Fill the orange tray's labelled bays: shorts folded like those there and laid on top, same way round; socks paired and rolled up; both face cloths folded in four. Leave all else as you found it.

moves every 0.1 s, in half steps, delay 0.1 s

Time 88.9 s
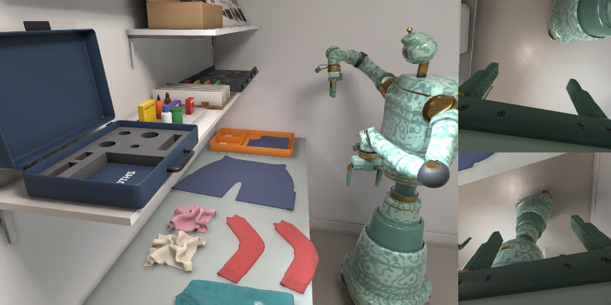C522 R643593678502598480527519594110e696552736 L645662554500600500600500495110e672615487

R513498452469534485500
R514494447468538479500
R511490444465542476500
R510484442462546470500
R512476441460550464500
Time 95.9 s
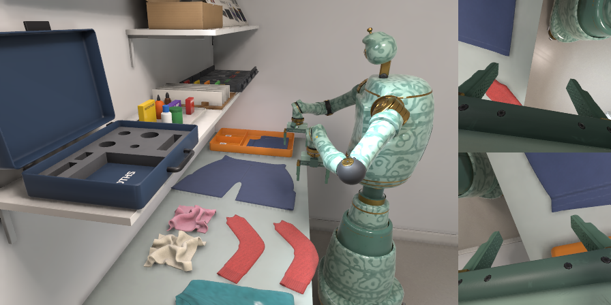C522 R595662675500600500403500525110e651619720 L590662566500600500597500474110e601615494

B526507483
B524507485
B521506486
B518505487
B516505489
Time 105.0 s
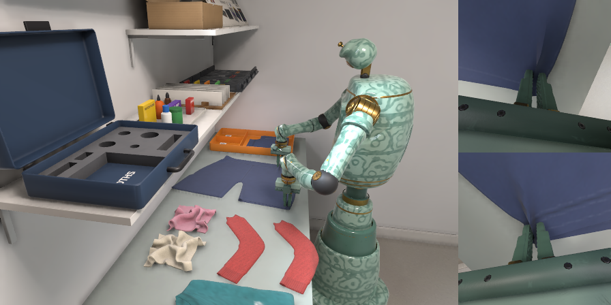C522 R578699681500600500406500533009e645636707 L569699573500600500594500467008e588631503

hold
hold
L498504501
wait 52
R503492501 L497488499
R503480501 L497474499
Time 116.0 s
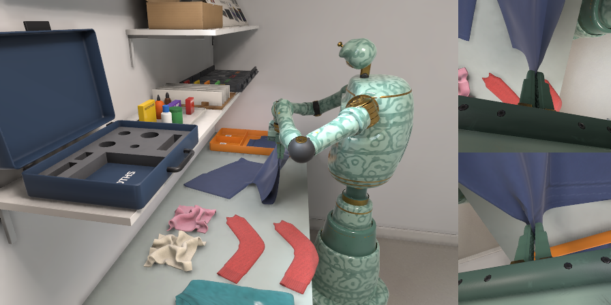C522 R572662681500600500406500535004e634619717 L556640577501600500593499463002e565602507

R477506508 L449518513499504503500
R480506509501502502500 L452520514
R482506508e492510488 L454522515501502502500e498528526
R482508508501502502500e491512486 L457524516
R482510508502504499500 L459528516501502502500
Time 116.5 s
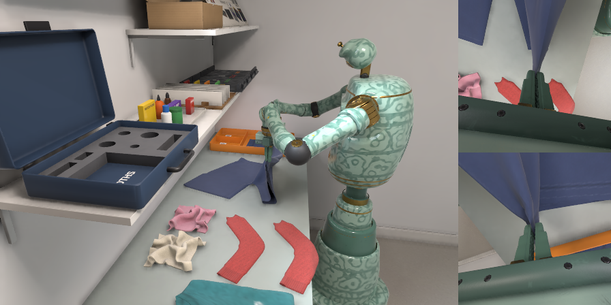C522 R567664683500600500407500536004e632620714 L545645580500600499592499462002e564606512

R482510508 L457528516501504502500
R482510508501502502500 L459530516
R482510508 L459530516501502502500
R482510508500502500500 L457528516501502502500
R482510508500504500500 L457528516501502502500
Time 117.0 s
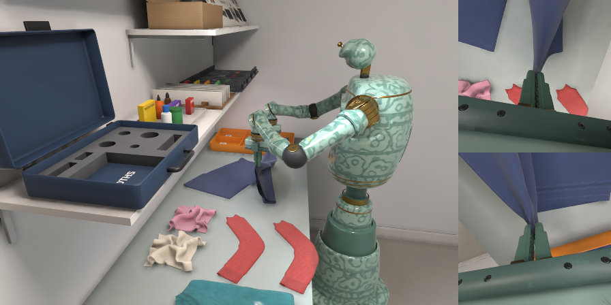C522 R562667685500600500408500538004e629622711 L534653585500600499591499459002e563613519

R482510508 L458528518501502502500
R482510508501502502500 L458526518501502502500
R482510508501504502500 L458526518501504502500e501522542
R482512508 L458526518
R483512506500502500500 L458526518501504502500
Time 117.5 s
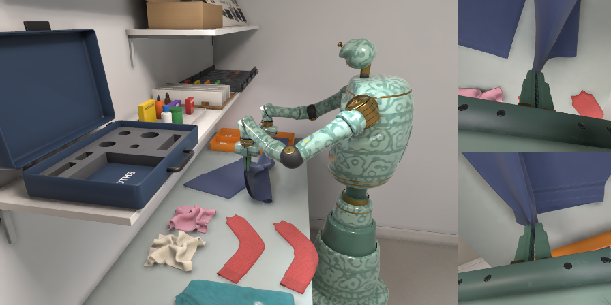C522 R556671687500600500409500541004e626623708 L521661590501600499590499457002e563619532

R484512508500502500500 L455524517
R484510508501504502500 L457522516501502502500
R489506506 L474512511
hold
L500498500
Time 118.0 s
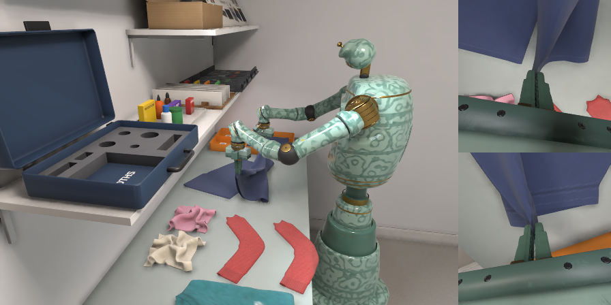C522 R553673689500600500410500543004e624623705 L513666593500600500590500456002e562619540

hold
hold
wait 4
R499498498
R499498496 L501500496 B500500498
R496498493500498500500 L503500491 B500500496
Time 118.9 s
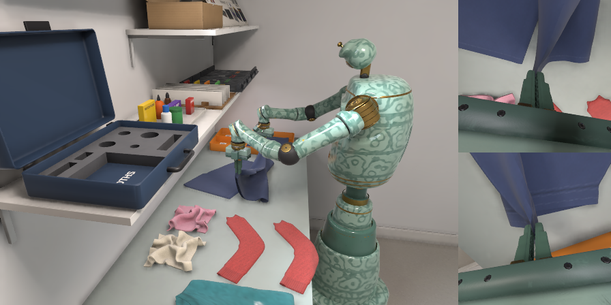C522 R553673689500600500410500543004e624623705 L513666593500600500590500456002e562619540

R492498490 L504498486500498500500 B501500494
R490498484500496500500 L504498480500496500500 B501500491
R487500481500496500500 L502500476500496500500 B501500489
R486500479500496500500 L505500471500494500500 B501500487
R484498474500494500500 L505498466500494500500 B501500485
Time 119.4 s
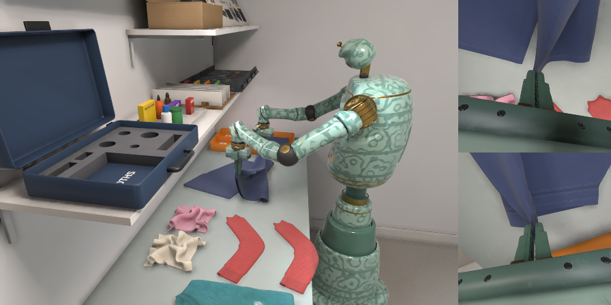C522 R553673689500600500410500543004e623623703 L513666593500600500590500455002e560620538

R483498472501492502500 L505498462500494500500 B501500482
R480498469501492502500 L506498459500492500500 B501499481
R478498468500492500500 L506498457500492500500 B501499480
R477498466500492500500 L507498454500492500500 B501500479
R478498464501492502500 L507500451499490498500 B502500477
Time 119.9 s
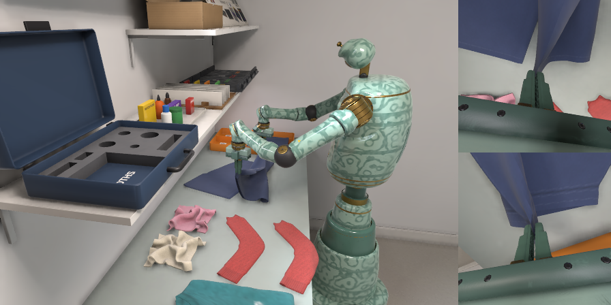C522 R553673689500600500409500543004e624622700 L513666593499600500589501455002e557620535

R475498461501492502500 L506498451499490498500 B502500476
R476500463500492500500 L506498453500492500500 B501500476
R475498463500490500500 L509498451500492500500 B501500477
R475498461501490502500 L509498448500490500500 B502500477
R474498462501492502500 L507500451499490498500e515498460 B502500477
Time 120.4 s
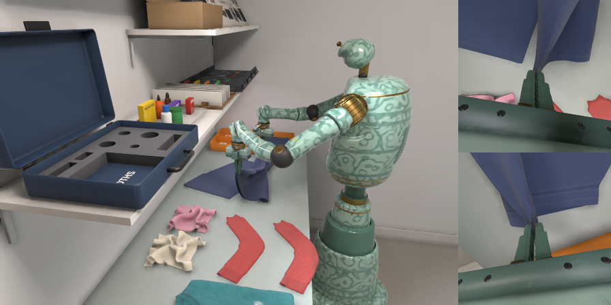C522 R553673689500600501409500543004e625620696 L513665593499600500590501455002e553618532

R475498464498492501500 L505500453499492498500 B502499477
R477498465498492501500 L506498455500492500500 B501499478
R480500468500492500500 L506498456500492500500 B501500479
R481498467501492502500 L506498458500492500500 B501500480
R480498470501492502500 L505500461500494500500 B501500482
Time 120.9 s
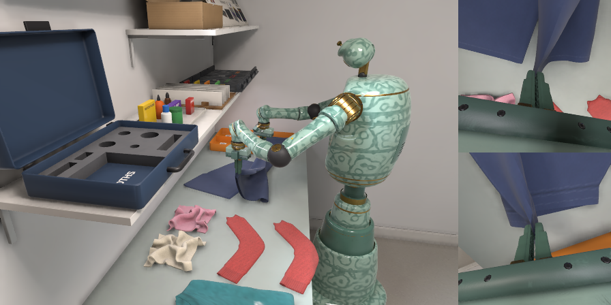C522 R553673689500600500410500543004e625618692 L513665593500600500589500455002e551617531

R483498475500494500500 L505500468500494500500 B501500484
R486498480500496500500 L505498472500494500500 B501500486
R489498481500496500500 L504498475499496498500 B501500488
R491498484500496500500 L502498479500496500500 B501500490
R492498489 L501498484 B501500493
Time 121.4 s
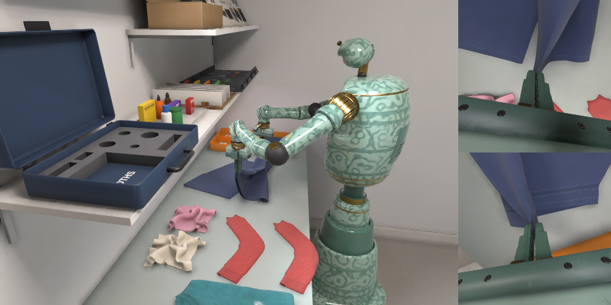C522 R553673689500600500410500543004e625616689 L513666593500600500589500455002e548615530

R495498494 L503498490498498501500 B500500495
L502498496
R502500499 L502498499500500500500
hold
hold
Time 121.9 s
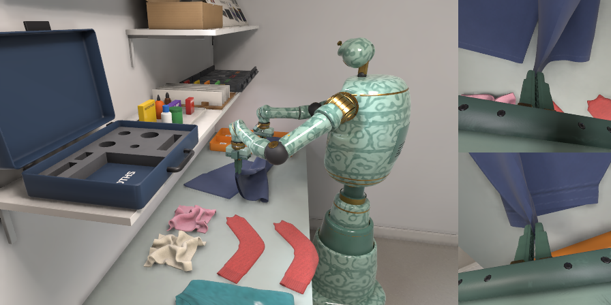C522 R553673689500600500410500544004e625615688 L513665593500600500589500455002e548614530

hold
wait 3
R500496500e501506504 Le497502500
Re501514507 Le496506498
Re500518510 L502496499e495508496
Re500520513 Le492510496
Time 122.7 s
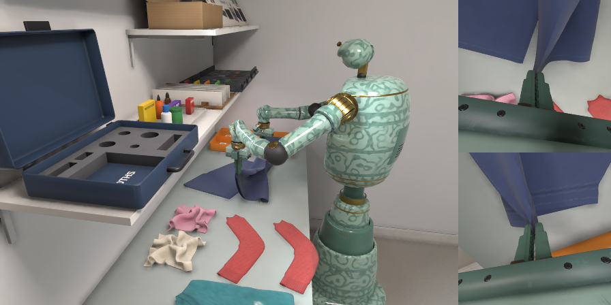C522 R553673689500600500410500544004e626616689 L513666593499600500589500455002e547614529

Re500522513 Le490510497
R503498500e498526514 Le490512497
Re497528515 L500498500e490514497
Re495530516 Le488518497
Re493532518 Le488518497
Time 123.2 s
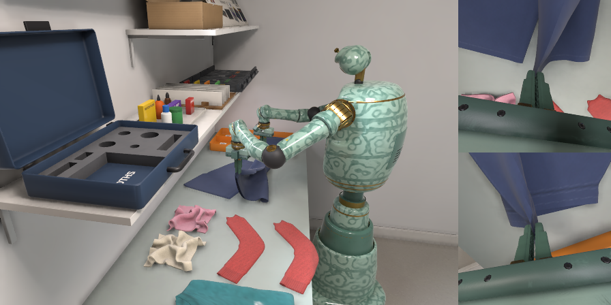C522 R553673689500600500410500544004e625623693 L513665593499600500589500455002e545618528

Re492532519 Le486518498
Re492530519 Le486518498
Re490528520 Le486518498
R502498499e490528520 Le486518498
Re490526523 Le487518500
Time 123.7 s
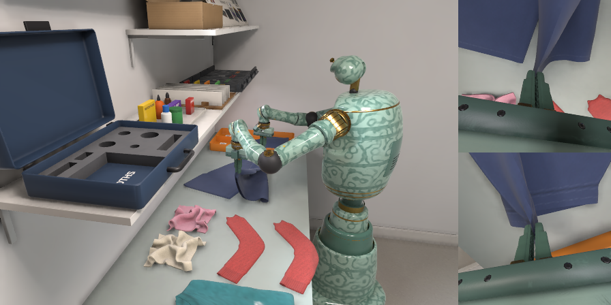C522 R553673689500600500410499544004e623633699 L513665593499600500589501455002e541624527

Re488522524 Le487518500
Re488520524 Le486520501
Re488518524 Le486520501
R503500500e488516524 Le487520503
Re488512524 Le487518503
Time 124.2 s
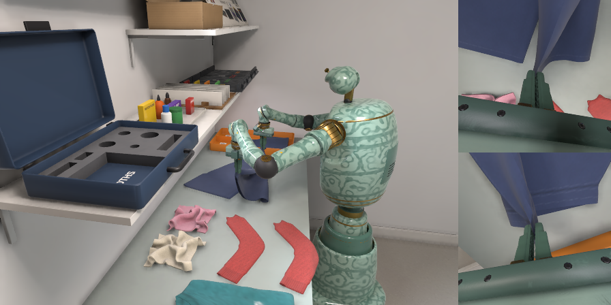C522 R553673689499600500410499544004e621639706 L513665593499600500589500455002e537629527

Re488510524 Le487518503
Re487508523 Le487518503
Re489508519 Le490516503
R502500499e493504513 L500500500e492512503
Re493502511 Le494510502
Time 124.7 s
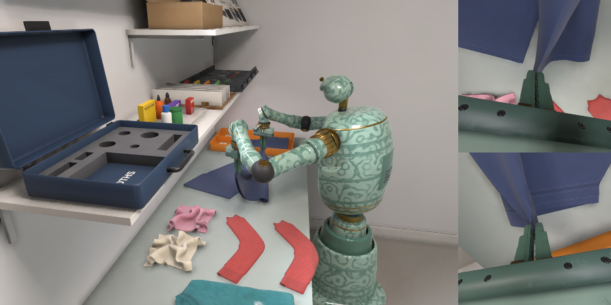C522 R553673689500600500410499544004e618641711 L513665593500600500589500455002e535633528

L502502499
Re496504505 Le496506501
R500500500
hold
hold
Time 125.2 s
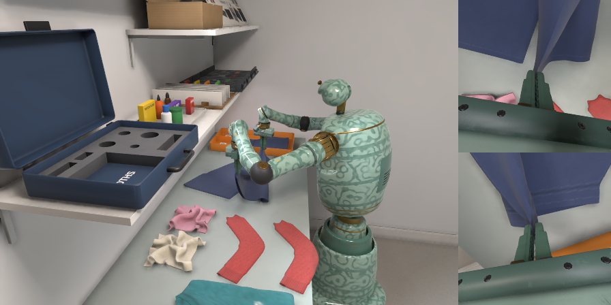C522 R553673689500600500410500544004e617642713 L513665593500600500589500455002e534634528

hold
hold
E501499
E509485
E524462
E537441
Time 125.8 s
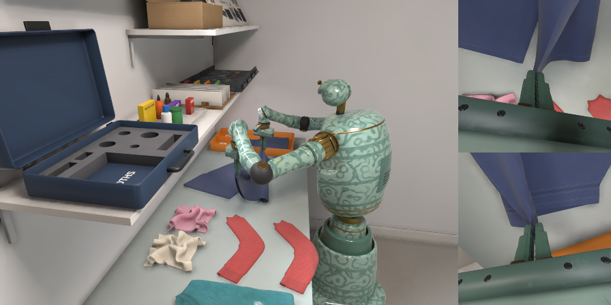C522 R553673689500600500410500544004e617642713 L513665593500600500589500455002e534634528

E539438
E528456
hold
hold
hold
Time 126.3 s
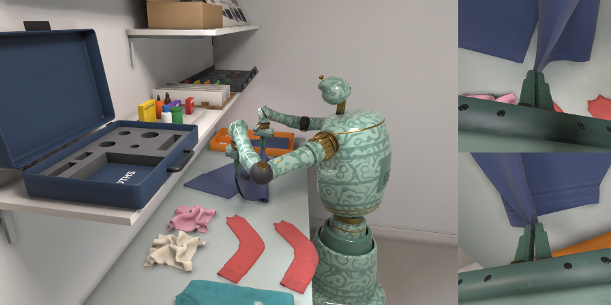C522 R553673689500600500410500544004e617642713 L513666593500600500589500455002e534634528

hold
hold
hold
R489502506e494494497 L477502512501502502500
R479506511500502500500e489490492 L451506523502502504500e484508529
R473510512e485494485 L441510529503502505500
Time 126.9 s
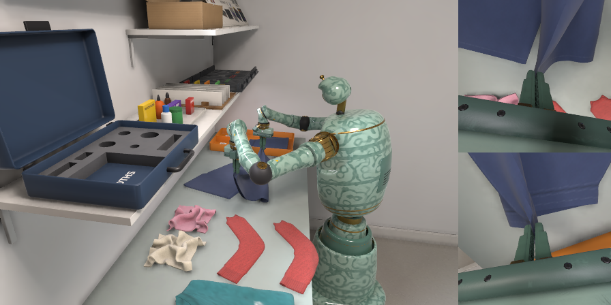C522 R551674690500600500410500544004e616641712 L508666596499600500589501455002e532635531

R473508512500502500500e485502481 L441508529504502507500
R474508511 L442508528504500507500
R473510512501504502500 L442508528504500507500
R473512512 L441508529504502507500
R476512510 L442510528504502507500
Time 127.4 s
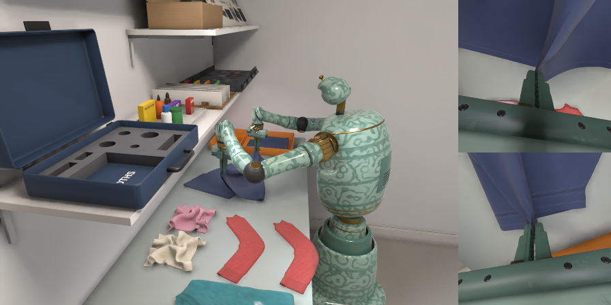C522 R543677693501600500411501546004e612641706 L492669604495600503589506454002e528640543

R477516508501502502500 L444516527502502508500
R477518508 L449526527502502508500
R479520507 L449530527505500509500
R479520507 L448530525505500509500
R480520508500502500500 L450530524502502508500
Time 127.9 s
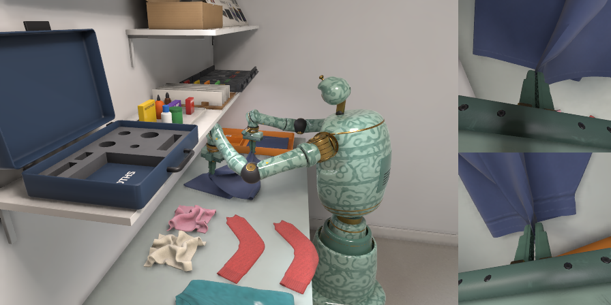C522 R538682695501600500412501547004e609642701 L479675610490599506588511454002e526646553

R479520507 L449530527502502508500
R480522506501502502500 L450532526505500509500
R483524507 L451534523505500509500
R487526505 L455538522504500507500e505518547
R487526505 L458542522504500507500e505514547
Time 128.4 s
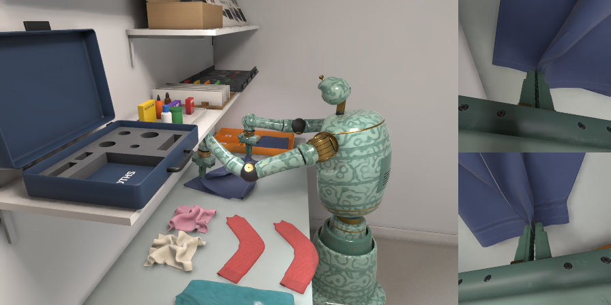C522 R533688697501600500412501548004e605640694 L465684617485599508587517453002e526651566

R486526503 L462546522e504506541
R487524500 L463542520501500506500
R492516502 L477526512
L491506505
hold
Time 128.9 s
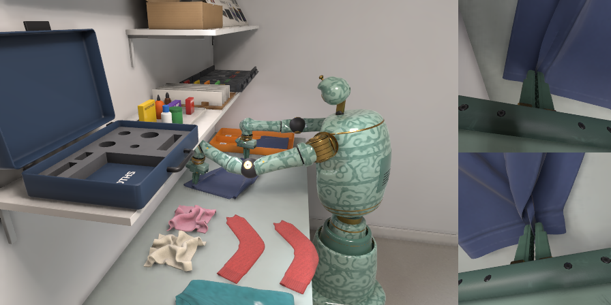C522 R530695698501600500412501548004e601635685 L457694621482598509586520453002e527652577

L500498500501500502500
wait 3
L502498499
hold
R502498499500500500531 L502498499500500500534
hold
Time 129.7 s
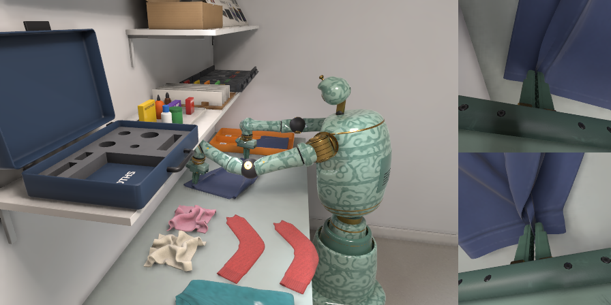C522 R530694698500600500412500548004e601635685 L457693622482598510586521453002e527652576

hold
hold
hold
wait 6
R502498499
hold
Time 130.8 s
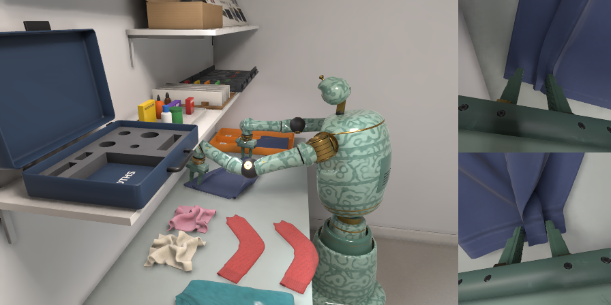C522 R530694698500600500412500548035e601636685 L457693621482598510586521453036e527652576

hold
R496500502506500511500 L493500504503500505496
R493500504511500521500 L486502507506500511492
R490502507513500525500 L481502510507500512500
R486500507512500523497 L481502510508500511497
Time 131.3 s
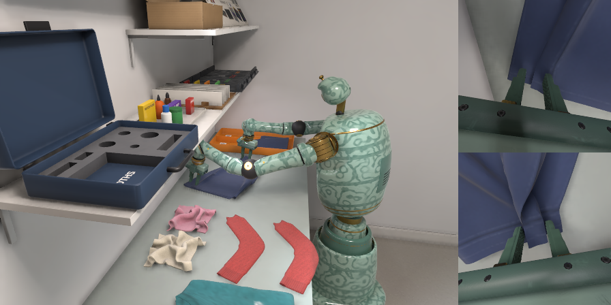C522 R528695699488599507413487547035e607645696 L454694623476596513584527454028e527653576

R480498508509500522500 L481502510508500511500
R475498513508500519500 L481502510507500512500
R473498517508500516497 L479500511507500512500
R471496513509500518496 L479500511507500512497
R473496512509500518500 L484496508506500511500
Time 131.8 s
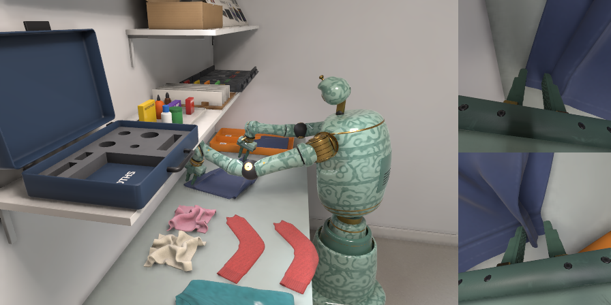C522 R521694703472595515417468545029e609648698 L449695626466592519581539456022e527653576

R473496514509500518500 L489490506504500507500
R479492511507500514500 L495484503503500505500
R486486507506500511500 L498480501
R492478506 L502478499
R496474502 L502476499
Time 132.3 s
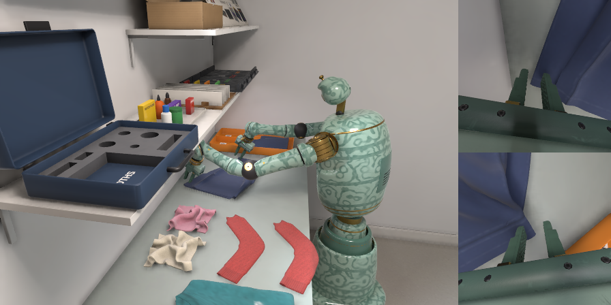C522 R517692705462590521421457543028e610648699 L447691627463590521579543457022e527653575

R500474500 L504478498
R504474498 L505478497499500498500
R511476494498500496500 L507480496
R518480491497500495500 L512480496498500496500
R522484491496500493500 L512482493497500495500
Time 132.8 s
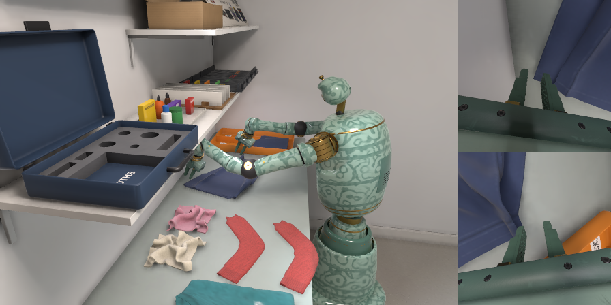C522 R518686705463591520420458543028e609646700 L448686626464591520580542456022e527652575

R522484491496500493500 L512482493497500495500
R521482489496500493500 L514482493497500495500
R521482489496500493500 L514482493497500495500
R521484489496500493500 L512482493497500495500
R521484489496500493500 L512482493497500495500
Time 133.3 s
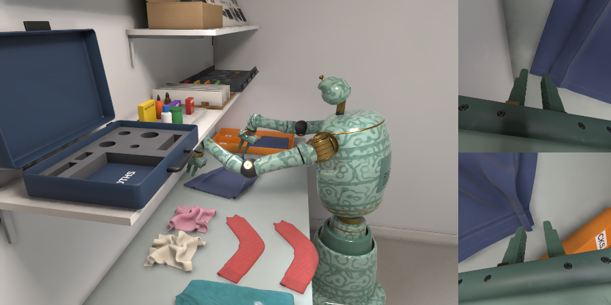C522 R524681702469594517418465545028e611645702 L452681624468593518582536455022e526650574

R521484489496500493500 L512482493497500495500
R523482488496500493500 L514482493497500495500
R523482488496500493500 L514480493497500495500
R521484489496500493500 L512480493497500495500
R521484489495500491500 L512482493497500495500
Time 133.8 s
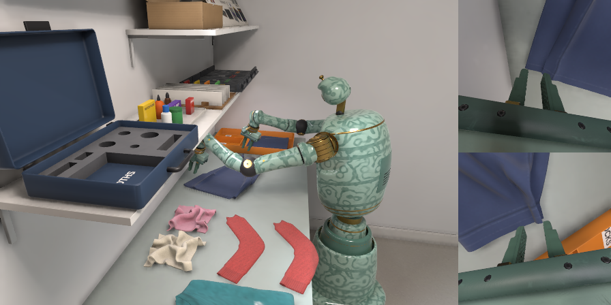C522 R529677699475596513416472546028e611644704 L455676623473595515583531455022e525648573

R521484489495500491500 L512484493497500495500
R523484488496500493500 L512482493497500495500
R524484490498500492500 L512482493497500495500
R517486493499500494500 L512486496
hold
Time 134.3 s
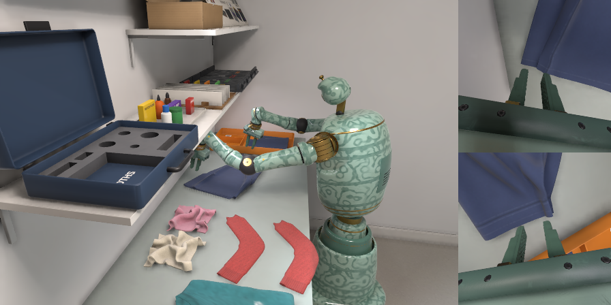C522 R534673696481598511414478546028e612643705 L458673621477596513585527454022e525646573

hold
hold
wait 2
L502496499
hold
hold
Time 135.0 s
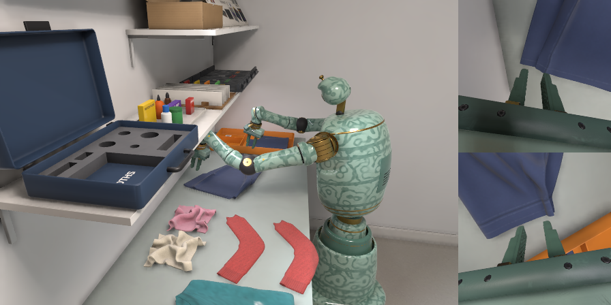C522 R534673696482598511414479547028e612642705 L458672621477596513585526454022e525646573

R504498500 L508498503
R510500506499494498500 L535496515498494496500
R517500516498488496503 L564492532497490490500
R522498520496484497500 L578490540496488488500
R522498520496484497500 L580490541496486488500
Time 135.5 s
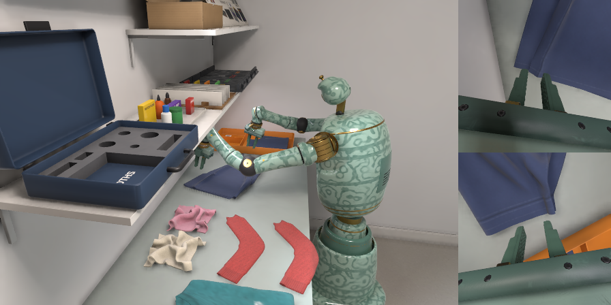C522 R536673697482598509412480543031e613642707 L465671624479597511587524457022e525648573

R521498518498486496500 L580490540497486490500
R522500520500486496504 L580490540496486488500e494474497
R522500520498486496500 L580490541496486488500e491466500
R522498520497486495500 L582490540496486488500
R522500520497486495500 L582490540496486488500
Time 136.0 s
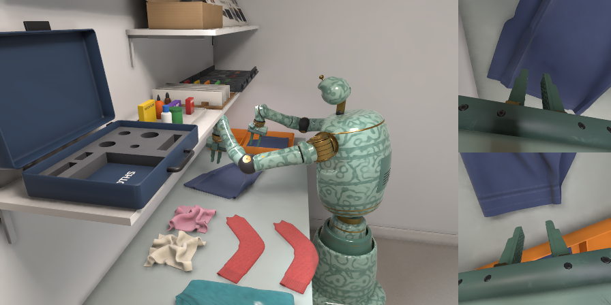C522 R542673703485599504406484529035e618644713 L488669636487599505594514470022e524643573

R522498520498484496504 L580490541498486488500
R521498518498484496500 L580490541498486488500
R522498520498486496500 L583490542496486488500
R522500520498486496500 L582488540496486488500e500476534
R522500520498486496504 L580490541496486488504
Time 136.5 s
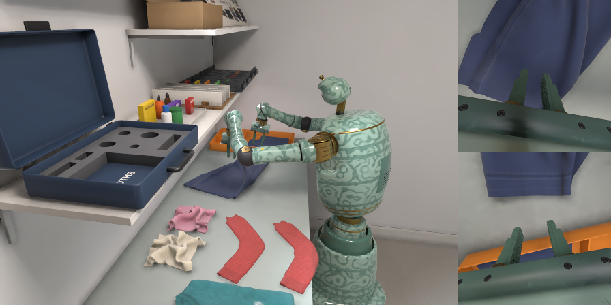C522 R548673709488599500402488516039e622644717 L510667647496600501598504482022e523635579

R521500518500486496500 L578496545499486494500
R522498520498484496500 L577502548503486496505
R522498520498484496500 L574506547504484498500
R522500520498486496504 L574506547504484498504e511502542
R522498520498486496500 L574506547503486501500e513504547
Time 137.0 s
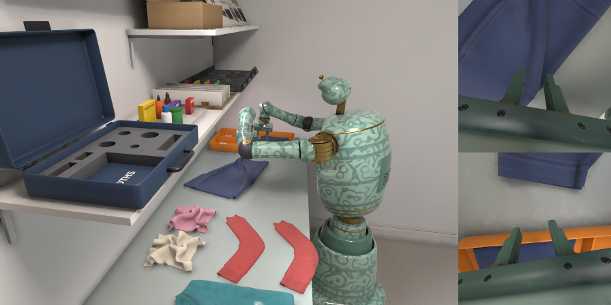C522 R554673714492600497400492502048e626644721 L530667659500600502600500496035e525633590

R522498520498486496500 L574508547503486501505e514502549
R522498520498486496500 L574508547503484501500e517500550
R521498518500486496504 L573506548504484498504
R522498520500486496500e515484515 L574506547504484498500
R522500520497484495500e518480518 L573508545504484500505
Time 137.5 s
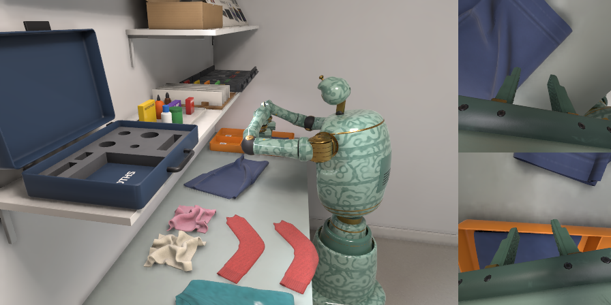C522 R559673719495600495401495490051e629644724 L548669671499600504600500509044e529633601

R522500520497484495500 L574508547503486501500
R522500520498486496504 L573506548503486501504
R522498520498486496500e516492514 L573506548504484500500e536500556
R522498520498486496500e517484516 L572506546504484500505e540504554
R521498518498486496500 L573508545504484500500e544500554
